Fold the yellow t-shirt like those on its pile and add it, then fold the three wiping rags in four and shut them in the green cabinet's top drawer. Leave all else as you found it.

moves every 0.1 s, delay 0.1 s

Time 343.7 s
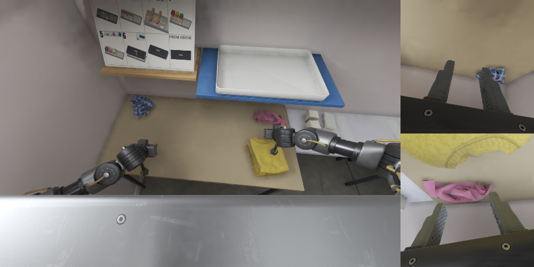C560 R595681358518578560402515510059e633595281 L438672335501577564400498503036e377622255 E500560

L511518549515504495500e518510515
L510518549515503495500e521511516
L509518550515503495500e524511517
L510518550515503495500e527510519
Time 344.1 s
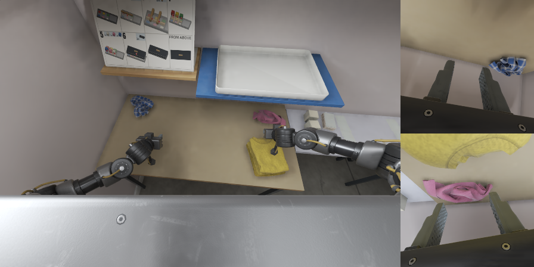C560 R595681358518578560402515510059e633595282 L441679354508564577400503508036e384625261 E500560

L511516547515504495500
L508511532510503496500
L504505515
hold
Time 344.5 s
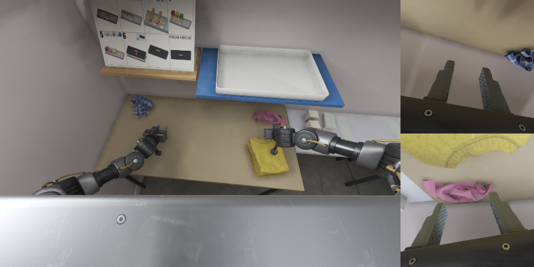C560 R595681358518578560402515510059e633595281 L444684368514551585401507512036e391628266 E500560

hold
hold
Re499505496
R500500501e498513487
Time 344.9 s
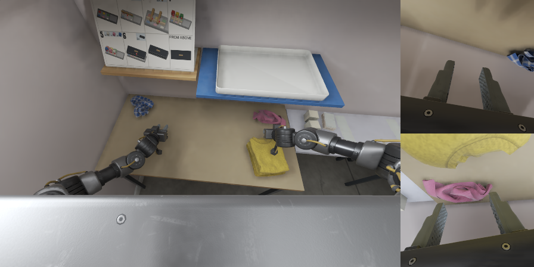C560 R595681358518578560402515510059e633595281 L444684369515550585401507513036e392628267 E500560

Re497521479
Re495525475
Re493527474
Re490527474
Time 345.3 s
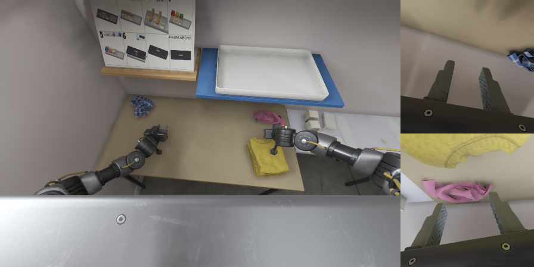C560 R595681358518578560402515510059e631604273 L444684369515550585401507513036e392628267 E500560

Re487528474
R500500500e484528474
Re481529475
Re478529475
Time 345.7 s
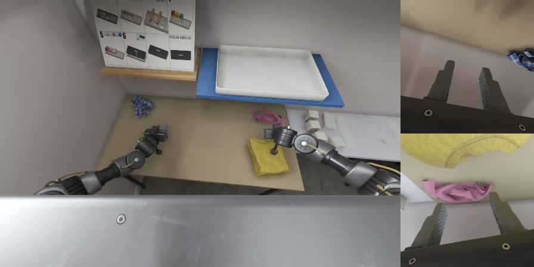C560 R595681358517578560402515510059e625614263 L444685369515550585401507513036e392628267 E500560

Re475529476
Re471529477
Re468528479
Re465527480
